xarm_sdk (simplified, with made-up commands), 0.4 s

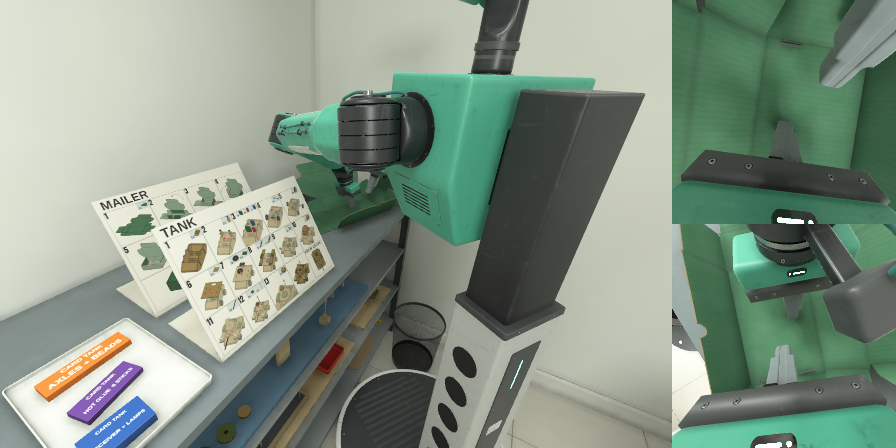R 665 -140 79, -2 36 -93, 97 22 6, 0. L 676 -66 17, 9 -33 -94, -97 -23 -1, 0. Base. Camera -410 548 547, 80 -40 -45, -43 -90 3
right.set_servo_cartesian([664.6, -140.0, 79.0, 176.4, -20.7, 104.1])
right.set_gripper_position(0)
left.set_servo_cartesian([676.3, -66.3, 17.2, -179.3, -20.0, -77.0])
left.set_gripper_position(0)
base.move(0.0, 0.0, 0.0)

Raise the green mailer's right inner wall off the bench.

right.set_servo_cartesian([651.6, -125.4, 42.3, 176.4, -20.8, 105.4])
right.set_gripper_position(1)
left.set_servo_cartesian([674.5, -67.3, 0.3, -179.7, -19.8, -76.9])
base.move(0.0, 0.1, 0.0)
